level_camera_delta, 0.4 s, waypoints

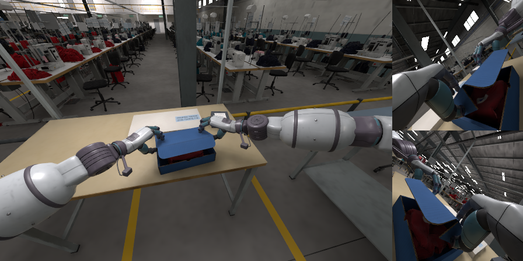R 52 446 517, -49 82 30, -71 -57 40, 41, tips 21 27 153, 30 89 155, 6 89 154. L -186 446 447, 28 82 50, -40 57 -72, 41, tips 22 -27 153, 30 -88 155, 6 -88 154. Base. Camera 575, 0 63 77, 100 0 0

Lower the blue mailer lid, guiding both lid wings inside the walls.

R494503508500503500483t501505500i500495499m500498499 L493502512500502500499t500498500i499500500m500500500 B500500500
